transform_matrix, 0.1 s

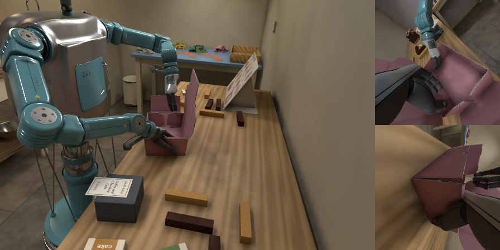R 516 -100 28, 71 3 -71, -11 99 -6, 5, tips 13 46 123, 21 66 124, 4 67 124. L 453 103 127, 14 16 -98, -29 95 11, 26, tips 15 -26 124, 21 -67 126, 4 -67 125. Base. Camera 728 -913 576, -17 87 -46, 97 22 5
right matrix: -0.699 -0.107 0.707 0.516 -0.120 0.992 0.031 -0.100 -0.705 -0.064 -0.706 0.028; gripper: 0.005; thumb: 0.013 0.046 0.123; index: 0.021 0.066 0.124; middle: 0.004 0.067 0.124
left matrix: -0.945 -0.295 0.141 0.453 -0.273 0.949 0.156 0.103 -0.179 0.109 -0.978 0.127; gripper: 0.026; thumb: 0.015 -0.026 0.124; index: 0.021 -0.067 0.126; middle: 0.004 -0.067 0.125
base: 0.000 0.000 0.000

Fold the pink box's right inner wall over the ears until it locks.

right matrix: -0.682 -0.107 0.723 0.517 -0.119 0.992 0.036 -0.102 -0.722 -0.062 -0.690 0.020; gripper: 0.000; thumb: 0.017 0.061 0.117; index: 0.021 0.063 0.123; middle: 0.004 0.063 0.123
left matrix: -0.950 -0.291 0.115 0.451 -0.264 0.942 0.207 0.127 -0.169 0.166 -0.972 0.107
